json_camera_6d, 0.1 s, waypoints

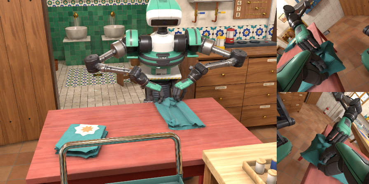R 106 51 1597, 12 92 37, 98 -17 10, 7, tips 18 37 124, 21 58 125, 4 58 125, -13 58 122, -27 61 110. L 240 41 1617, -8 93 34, 98 1 20, 9, tips 18 -34 124, 21 -58 125, 4 -58 125, -12 -59 122, -28 -61 110. Base. Camera 644, -1 -93 -36
{"right": {"position": [0.106, 0.051, 1.597], "rotation": [-0.151, -0.351, 0.924, 0.981, -0.169, 0.096], "gripper": 0.007, "thumb": [0.018, 0.037, 0.124], "index": [0.021, 0.058, 0.125], "middle": [0.004, 0.058, 0.125], "ring": [-0.013, 0.058, 0.122], "little": [-0.027, 0.061, 0.110]}, "left": {"position": [0.240, 0.041, 1.617], "rotation": [-0.187, -0.355, 0.916, 0.979, 0.012, 0.205], "gripper": 0.009, "thumb": [0.018, -0.034, 0.124], "index": [0.021, -0.058, 0.125], "middle": [0.004, -0.058, 0.125], "ring": [-0.012, -0.059, 0.122], "little": [-0.028, -0.061, 0.110]}, "base": [0.000, 0.000, 0.000]}

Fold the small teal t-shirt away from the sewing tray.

{"right": {"position": [0.106, 0.053, 1.597], "rotation": [-0.163, -0.353, 0.921, 0.979, -0.173, 0.107], "gripper": 0.011, "thumb": [0.016, 0.034, 0.125], "index": [0.021, 0.058, 0.125], "middle": [0.004, 0.058, 0.126], "ring": [-0.013, 0.058, 0.122], "little": [-0.027, 0.061, 0.110]}, "left": {"position": [0.240, 0.043, 1.618], "rotation": [-0.201, -0.354, 0.913, 0.976, 0.007, 0.218], "gripper": 0.011, "thumb": [0.016, -0.032, 0.125], "index": [0.021, -0.059, 0.125], "middle": [0.004, -0.059, 0.125], "ring": [-0.012, -0.059, 0.122], "little": [-0.028, -0.061, 0.110]}, "base": [0.000, 0.000, 0.000]}
